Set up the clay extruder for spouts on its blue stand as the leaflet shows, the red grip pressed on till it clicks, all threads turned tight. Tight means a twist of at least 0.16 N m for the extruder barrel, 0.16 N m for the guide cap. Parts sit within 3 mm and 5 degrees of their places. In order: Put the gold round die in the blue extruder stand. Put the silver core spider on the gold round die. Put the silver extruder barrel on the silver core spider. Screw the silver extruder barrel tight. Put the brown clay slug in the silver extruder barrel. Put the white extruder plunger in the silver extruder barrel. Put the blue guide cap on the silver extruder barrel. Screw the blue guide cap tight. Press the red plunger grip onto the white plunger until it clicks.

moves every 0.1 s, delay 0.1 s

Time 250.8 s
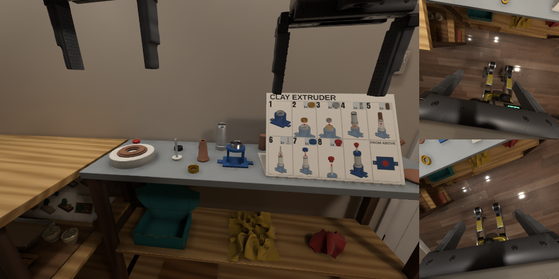C521 R543504312500600500598500479110e573471250 L471495316500600500598500479110e424475273 E512520

hold
B503500499
B512500496
B524500493
B535500490
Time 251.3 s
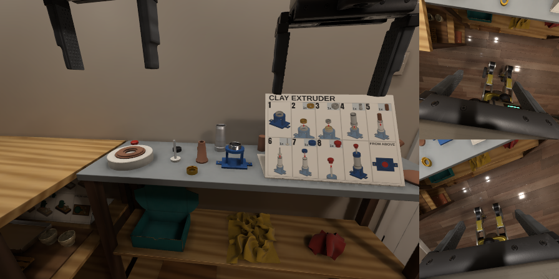C521 R543503312500600500598500479110e573471251 L471495315500600500598500479110e424475273 E512520

B545499486
B553499484
B560499482
B564499481
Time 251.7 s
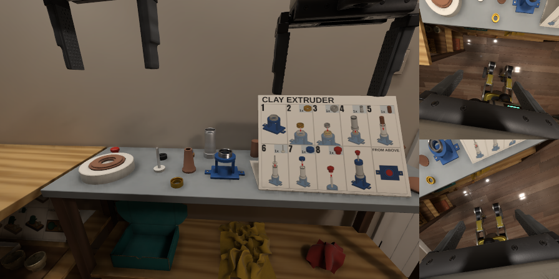C521 R543504312500600500598500479110e573471250 L471495316500600500598500479110e424475273 E512520

B565499480
B564499480
B561499481
B556499483
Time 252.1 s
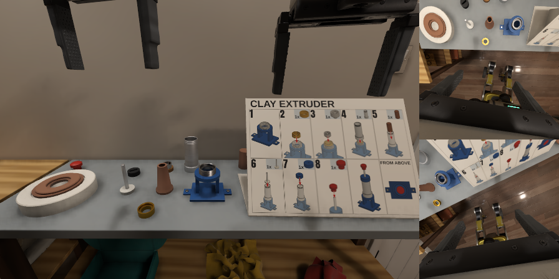C521 R543504312500600500598500479110e573471250 L471495316500600500598500479110e424475273 E512520

B549499485
B540499488
B530500491
B519500494
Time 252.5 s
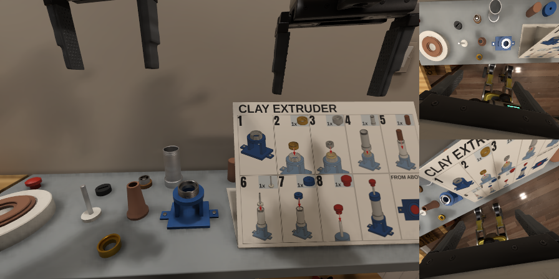C521 R543504312500600500598500479110e573471249 L471495316500600500598500479110e423475271 E512520

hold
hold
hold
hold
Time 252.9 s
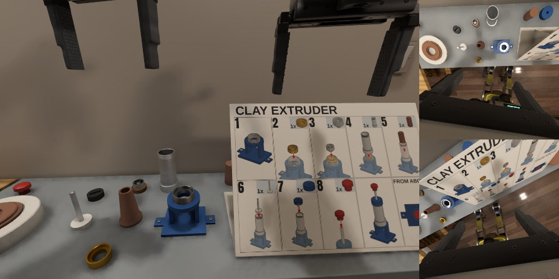C521 R543504312500600500598500479110e573472251 L471495315500600500598500479110e424475273 E512520

hold
hold
hold
L497510498500508500460e489507505
L493522496500516500460e477516510
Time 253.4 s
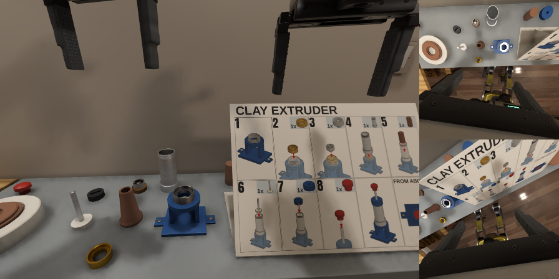C521 R543504312500600500598500479110e573471250 L471495316500600500598500479110e424475273 E512520

L487534496500520500460e468526515
L485543494500521500482
L484549493500520500500
L483550492500519500500
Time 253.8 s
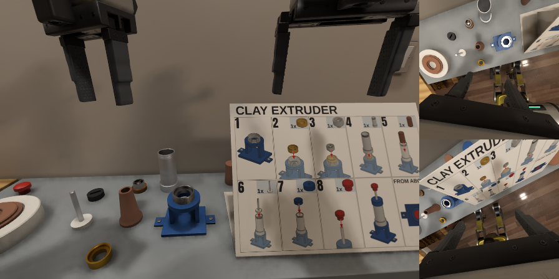C521 R543504312500600500598500479110e573471250 L465512313500600500586500450062e407488278 E512520

L482550492499517500500
L481551491499514500500e472530497
L483552492500510500500e475529495
L486552493500508500500e479530496
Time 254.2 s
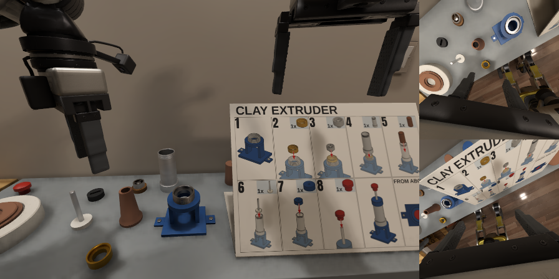C521 R543504312500600500598500479110e573471250 L457535309500600500572500431062e395502277 E512520

L491552496500505500500e484528499
L495551497500502500500e488524500
L497546498500501500500
L498538499
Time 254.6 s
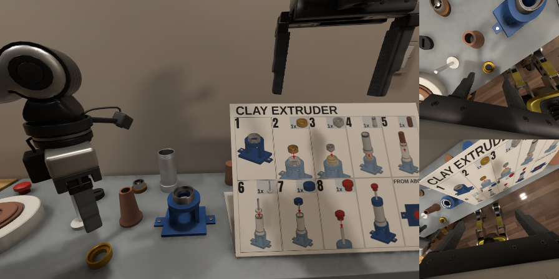C521 R543504312500600500598500479110e573471250 L454557308500600500567500426062e389513277 E512520

L499528500
L500519500
L500510500
L500503500
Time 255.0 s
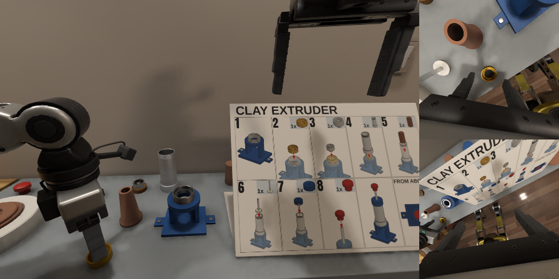C521 R543504312500600500598500479110e573471250 L454568308500600500567500426062e388516278 E512520

hold
hold
L500508500
L499516500
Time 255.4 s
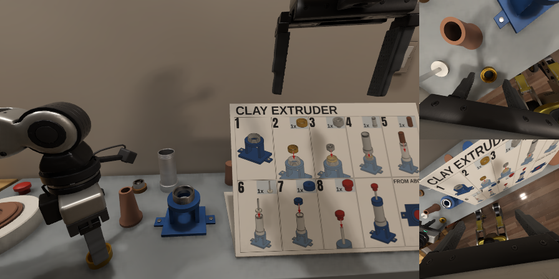C521 R543504312500600500598500479110e573471250 L454570308500600500567500426062e388517278 E512520

L499516500
L499511500
L500505500e500505502
hold
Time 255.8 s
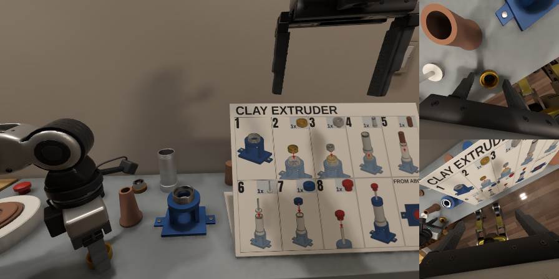C521 R543504312500600500598500479110e573471250 L453575308500600500567500426062e387519279 E512520

L500500500
L500500500500500500460
L500500500500500500460
L500500500500500500460
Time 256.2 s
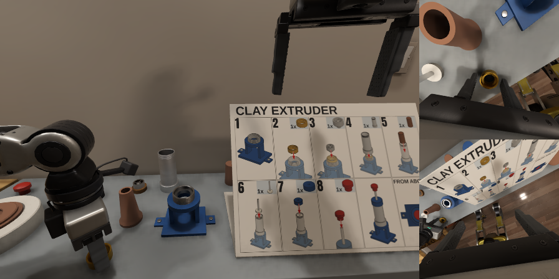C521 R543504312500600500598500479110e573471250 L453575308500600500567500426039e387520279 E512520

L500500500500500500490
L500500500500500500490
L500500500500500500490
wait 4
L500489500
L503479501
L512473504
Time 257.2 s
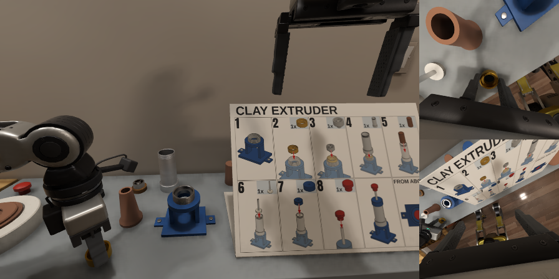C521 R543504312500600500598500479110e573471250 L454571308500600500567500426039e388518279 E512520

L522471509
L532470514
L539472518
L542476522e542469523
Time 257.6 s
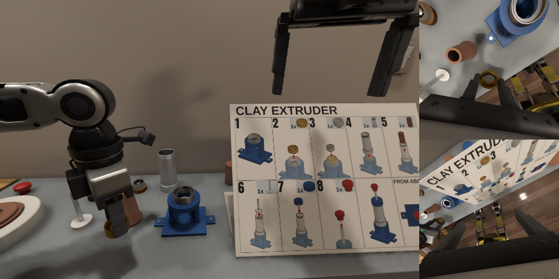C521 R543504312500600500598500479110e573471250 L467558313500600500567500426039e399506288 E512520

L542479526e543474521
L539483526e541482520
L535488524e537488518
L527492521e530493513
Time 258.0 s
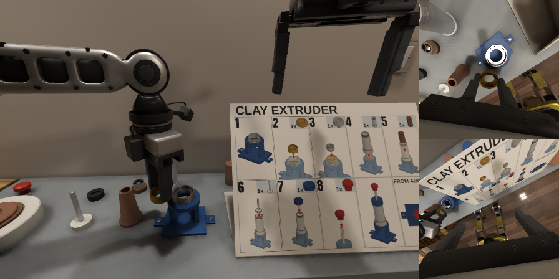C521 R543504312500600500598500479110e573471250 L484550324500600500567500426039e417497296 E512520

L520496516
L512501510
L505504505
L501503502
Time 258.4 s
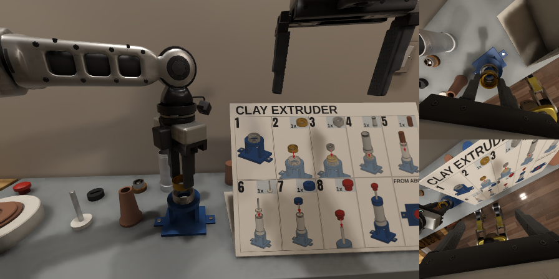C521 R543503312500600500598500479110e573471250 L490550329500600500567500426039e424496299 E512520

hold
hold
L501505500
L501509500
